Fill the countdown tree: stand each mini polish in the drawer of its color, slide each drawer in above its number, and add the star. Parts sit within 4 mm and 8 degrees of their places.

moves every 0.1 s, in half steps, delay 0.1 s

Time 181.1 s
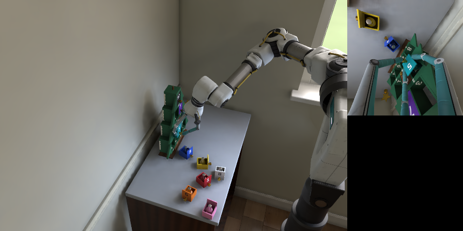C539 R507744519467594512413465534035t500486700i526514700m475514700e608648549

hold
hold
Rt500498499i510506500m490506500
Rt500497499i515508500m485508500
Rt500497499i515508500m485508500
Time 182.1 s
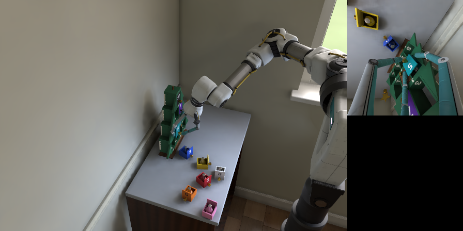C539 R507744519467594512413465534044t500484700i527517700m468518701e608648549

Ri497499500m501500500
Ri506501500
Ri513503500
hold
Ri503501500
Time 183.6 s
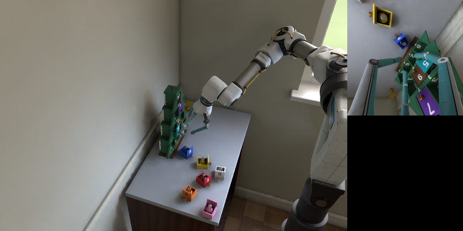C539 R517747524467594512413465534048t500485700i533518700m468519700e619647551

R480498507
R478496502
R481496501
R485496499
hold
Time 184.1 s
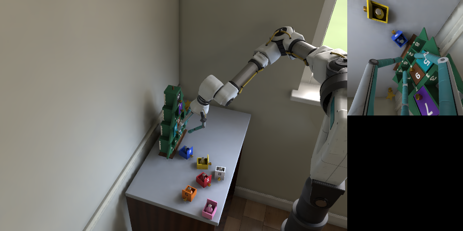C539 R513747525467594512413465534048t500485700i533518700m468519700e616647551

hold
hold
hold
R518494487501498498500
R533490472501492498500
R547492442500476496500
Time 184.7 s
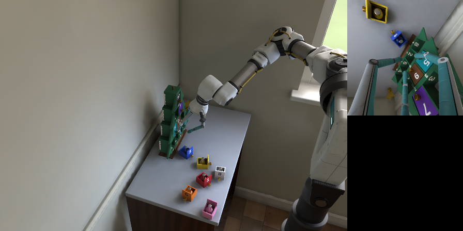C539 R515747524467594512412465533048t500485700i533518700m468519700e617647551

R550496411500458491500e512492504
R548504385499444488500e496496500
R542510372499434488500e483498498
R540514367499430490500e473500495
R539514364497426494500e468502492
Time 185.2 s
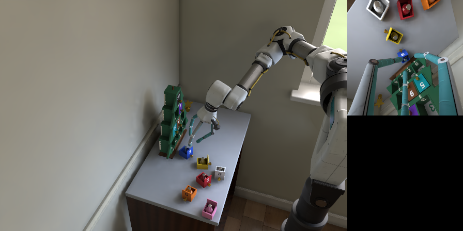C539 R524748502471596501404471498048t500485700i533518700m468519700e615647551

R539514364496426495500
R537514363496426498500
R539516364496426500500
R539516364495426502500
R538516366493428505500e451514481
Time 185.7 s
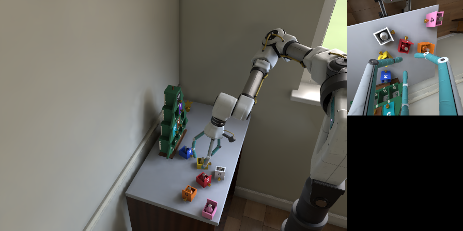C539 R532752474476596484418472451048t500485700i533518700m468519700e606649548

R536516365492428507500
R536520370493430510500
R534524378492434511500
R529532404493450510500
R519534435494466506500
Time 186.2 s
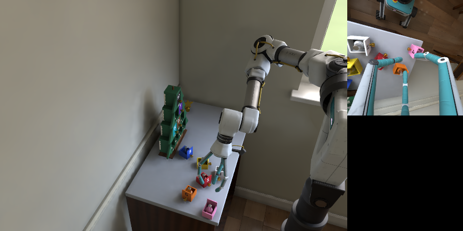C539 R540757446482593469453464420048t500485700i533518700m468519700e595654542

R512528465
hold
hold
hold
hold
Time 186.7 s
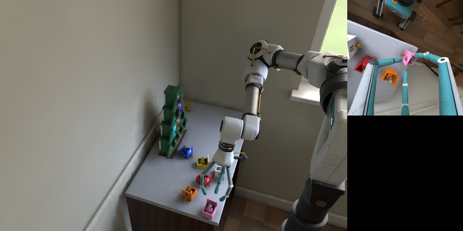C539 R541760443483593467457463418048t500485700i533518700m468519700e593657541

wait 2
R501518498
R500538496
R498556492
R494560486e491534484
R495552484
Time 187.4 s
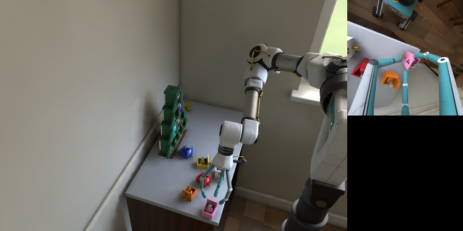C539 R540768443483593467457463418048t500485700i533518700m468519700e592662539

R496540486
R497522489
hold
hold
hold
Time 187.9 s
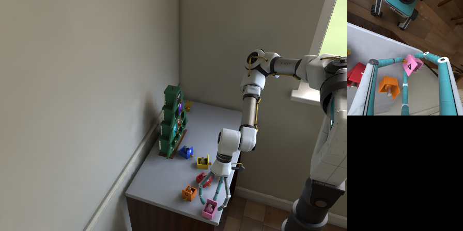C539 R539773441483593467457463418048t500485700i533518700m468519700e591665536

hold
Ri486493500m513492500
hold
hold
Ri487494497m514493498
Ri481492495m518492496
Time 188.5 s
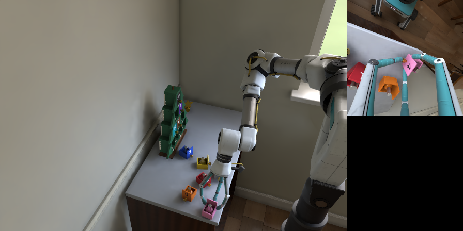C539 R539773441483593467457463418037t500484700i526513701m474513701e591665536

Rt500500499i478492494m521492495
Rt500501498i477494494m523493494
Rt500502498i476496494m524495494
Rt500503499i475498494m525497494
hold
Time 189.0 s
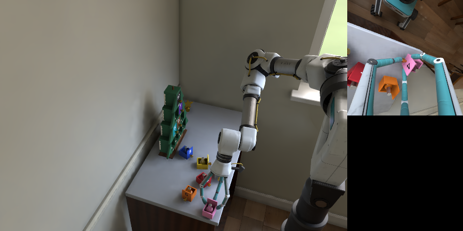C539 R539773441483593467457463418035t500485698i526513701m474513701e591665537

hold
R501482498
R501460498
R502430501
R501412510500504500500
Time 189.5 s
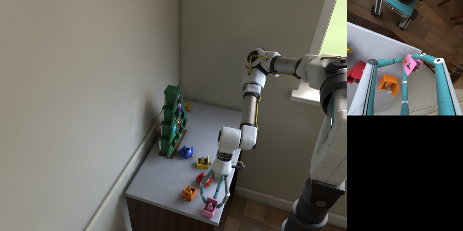C539 R539766441483593467457463418035t500485698i526513701m474514701e591663538

R502410538500516500500
R506424569500530500500e573446551
R509446598500540500500e597456552
R506462615500548500500e611462551
R506472624500552500500
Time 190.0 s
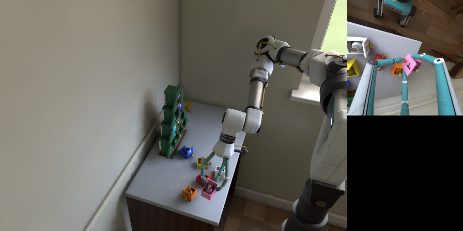C539 R540754456476593471442463428035t500485698i525513701m474514701e605653547

R504476627500554500500
R504480627500554500500
R504484627502556501500
R503488629502556501500
R501494628502556501500
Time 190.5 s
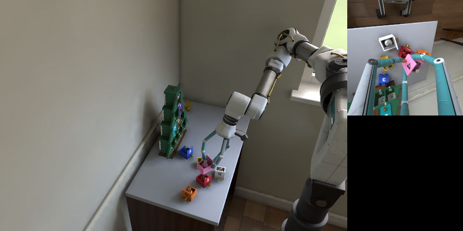C539 R540750483467593482419462456035t500485698i525513701m474514701e626649552

R499500629502556501500e573478508
R497506628500556500500
R495512627500558500500
R493516626500558500500
R493520626502556501500
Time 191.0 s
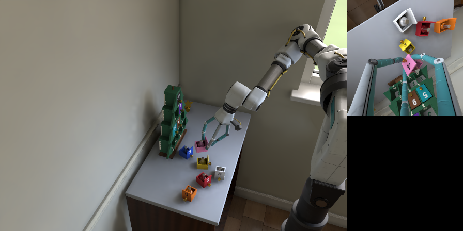C539 R539752511463593496408463491035t500485698i525513701m474514701e638646553

R491522627502556501500
R489524626503556499500
R483524620502554501500
R472526603502544501500e475504500
R461526581502532501500
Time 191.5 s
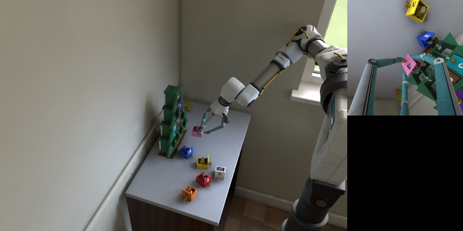C539 R536758537464593510411463526035t500485698i525513701m474514701e639647553

R454522555
R457520534
R468512517502504501500
hold
hold
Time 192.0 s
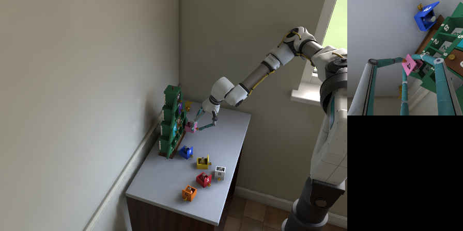C539 R528762546465593514413462533035t500485698i525513701m474514701e631649552

hold
R502496496500500500500
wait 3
R493496501
R485496503498500499500
R477496506
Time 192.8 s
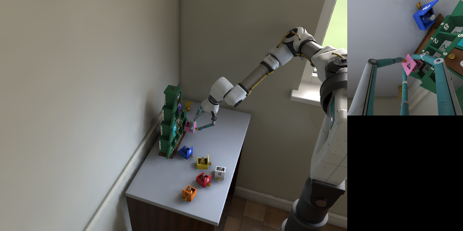C539 R527762546465593513413463533035t500485698i525513701m474514701e630649552

R471496507
R470496509
R467498510
R468500508
R473500508
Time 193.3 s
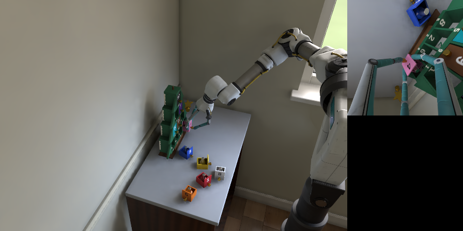C539 R520762548465593513413463533035t500485698i525513701m474514701e625650552

R482500504
hold
hold
hold
hold
Rt500499502i510506500m490506500
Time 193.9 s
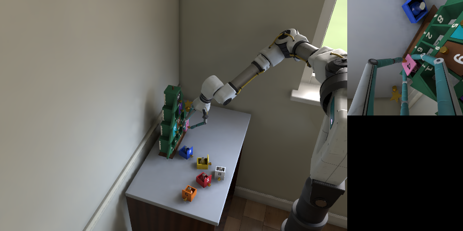C539 R518763549465593513413463533035t500485698i525513701m474514701e623650551

R501496498t500498503i515508500m485508500
Ri515508500m485508500
Rt500500499i506503500m494503500
Ri496498499m503501499
Rt500501499i493496500m510499499
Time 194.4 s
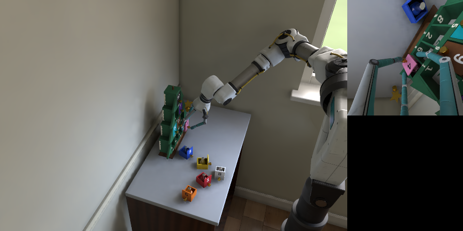C539 R518762549465593513413463534055t500484700i538521701m462519701e623650552

Ri494497500m515498499
Rm515497499
Rm503498500
Rm493500501
Rm486501501
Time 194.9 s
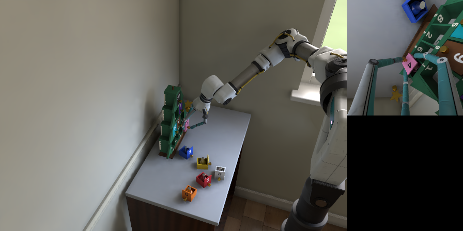C539 R518762549465593513413463533043t500484700i532518701m473517700e623650552

Rm490502501
Rm498501500
Rm504500500
R508498493
R524500486
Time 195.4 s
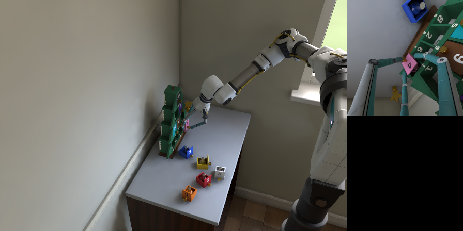C539 R518762549465593513413463533047t500484700i532518701m467518701e623650552

R533504472m501500499
R533510459i500501499m500501499
R524514447
R514516444
R501512453
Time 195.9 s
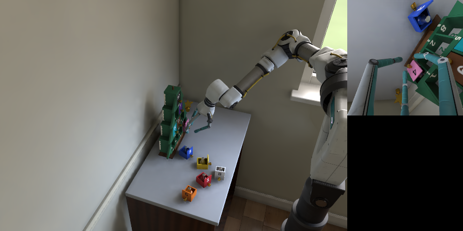C539 R524765541465593513413463533047t500485700i532518700m467519700e626652551

R489506474e481504497
R481502492
R480500503
R481500506
R481498506
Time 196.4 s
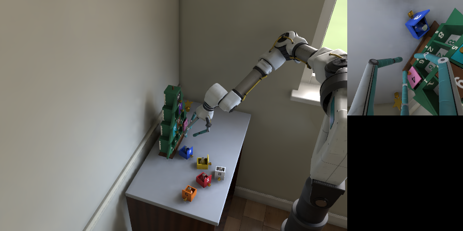C539 R520766539465593513413463533047t500485700i532518700m467518700e622653551

R486496506
R491496504
hold
hold
hold
R517490486501498498500m500501499
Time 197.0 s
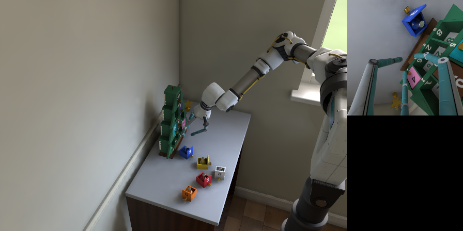C539 R518766540465593513413463533047t500485700i532518700m467518700e620653551

R528482470502498496500m500502499
R528470436505496491500
R514462403508494486500m499500500
R496458377508490481500e431496488
R485458364510490478500m500499501e404494480
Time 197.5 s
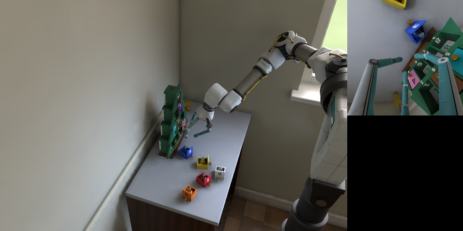C539 R522761527471595515410468529048t500485700i532519700m467519699e618652550

R478460359509488475500
R477460358509488475500
R477466358509488475500
R475470357509488475500e368498438
R476478355508488473500e364500424
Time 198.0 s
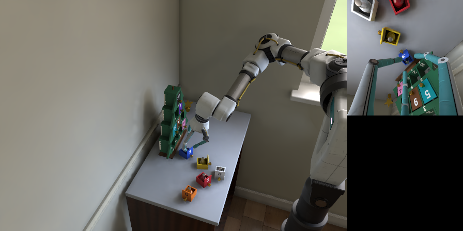C539 R518754499486597519404482520048t500485700i532519700m467519700e593652542

R474484354508488473500e365498413
R475490352507488474500
R477498353507488474500
R477502353507488474500
R477508353505488473500e397520371
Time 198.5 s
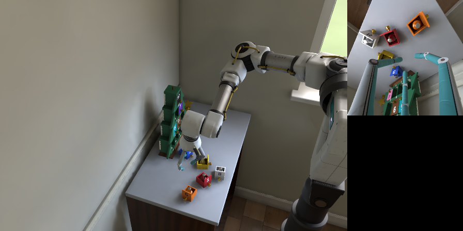C539 R513753470502597523401499511048t500485700i532519700m467519700e566654521

R477514358504488475500e407520366
R479518366503490477500
R484526396502492483500
R491532429501494489500
R495526463
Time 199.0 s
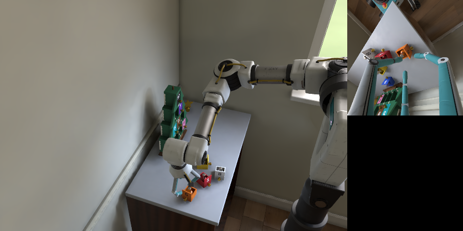C539 R510757448515595526401514505048t500485700i532519700m467519700e551659497

hold
R500504496500500500500
R501500498
hold
hold
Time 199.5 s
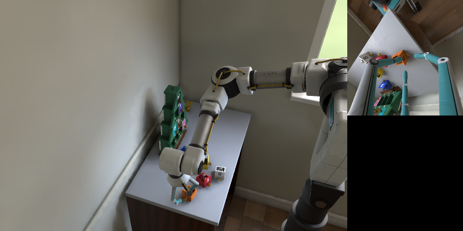C539 R510760445516595526401515504048t500485700i532519700m467519700e550660495

Rt500488500i487493501
hold
Rt500487500i487492500
Rt500488500i491494499
hold
hold
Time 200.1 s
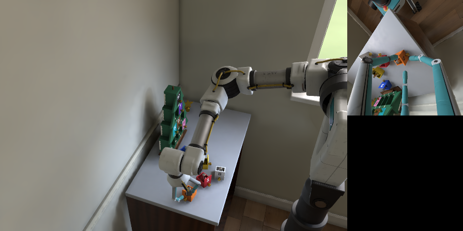C539 R510760445516595526401515504048t500464700i515508700m467519700e550660495

hold
Ri499500500
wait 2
R501518498
R503538499
R505556503
R508560507
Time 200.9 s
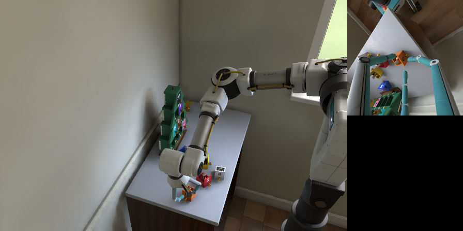C539 R510765445516595526401516504047t500463700i513508700m467519700e551663494

R507552508
R508540507
R504524505
hold
hold
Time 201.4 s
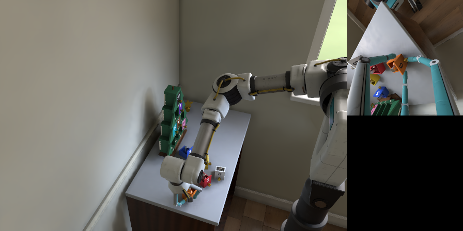C539 R511772447516595526401516504047t500463700i513508700m467519700e553668493

hold
hold
Rt500511500m510494500
Rm514492500
hold
Rt500506499m513492498
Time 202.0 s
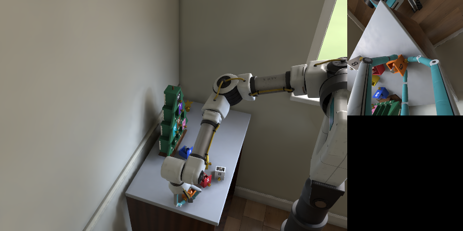C539 R511773447516595526401515504038t500470700i513508700m474516701e553668493

Rt500509498m513491497
Rt500513496
Rt500516495i499500499
Rt500517495
Rt500517496i498498498
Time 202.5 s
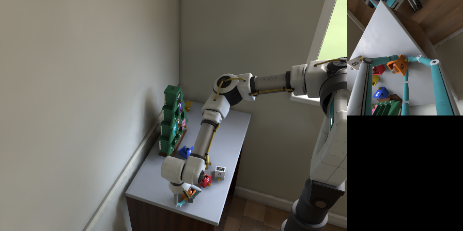C539 R511773447516595527401515504037t500473699i514509700m476519701e553668493

hold
hold
R501480498e495484504
R501458498e493472512
R504428502501496503500e492456523
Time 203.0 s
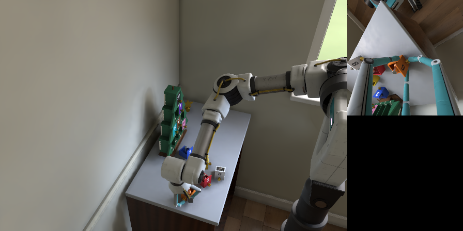C539 R511770447516595526401515504036t500476698i515509699m476521702e552666494

R506410510503492504500
R515410531501476503500
R522422555502460501500
R529444577503448499500
R532460588503440499500
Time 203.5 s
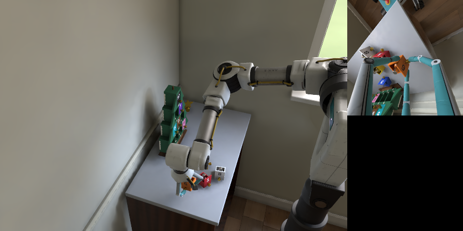C539 R513756453510595529401513489036t500476698i515509699m476521702e555655506

R534472593501438498500e551454591
R534478598501436498500e561454594
R535484599501436498500e570456594
R536488601501436498500e578460592
R535492603500436500500e590460594
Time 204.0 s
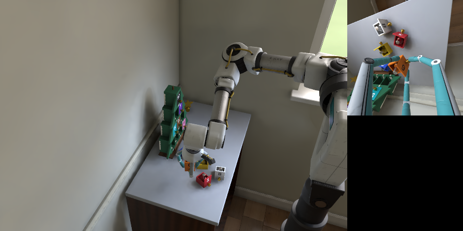C539 R518751473496595531416514448036t500476698i515509699m476521702e567646525

R534496605500436500500
R534500605500436500500
R533504607500436500500e622490582
R532508608500436500500e637502579
R531514612502436501500e650516572
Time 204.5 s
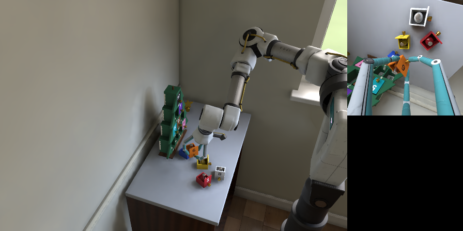C539 R525751497482595525451513414036t500476698i515509699m476521702e590642542

R531518615502436501500e649514560
R528520617502436501500e647514548
R525522618502436501500e635504536
R516522618502438501500
R502524606502446501500
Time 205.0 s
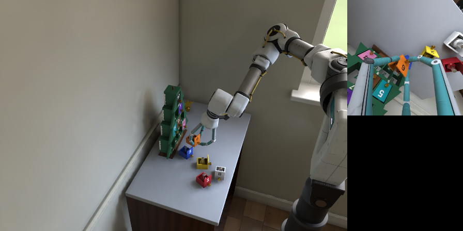C539 R529756518474595516489513401036t500476698i515509699m476521702e617643552

R484526589502458501500e542504507
R468524564502472501500e509512500
R463522539
R471512521
hold
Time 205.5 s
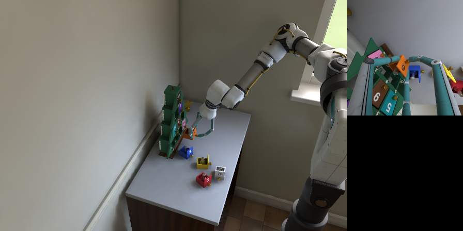C539 R525761533471595509513514402036t500476698i515509699m476521702e619644552

hold
hold
hold
R495498502496500503500
R490500506494500503500
